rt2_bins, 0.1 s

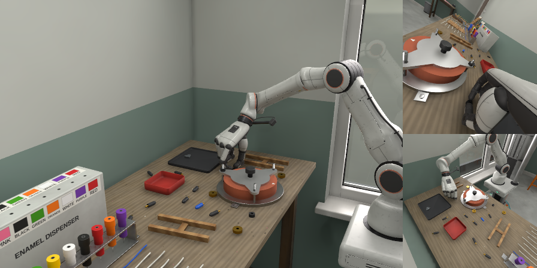R 657 -59 5, 1 7 -100, 34 94 7, 3, tips 24 49 155, 25 83 157, 9 64 89, -14 61 80, -31 59 72. Base. Camera 47 1217 648, 48 -81 -33, -86 -50 -1

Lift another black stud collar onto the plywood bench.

0 128 128 128 128 128 128 254 127 125 129 127 132 130 128 128 128 128 128 128 128 128 128 128 128 128
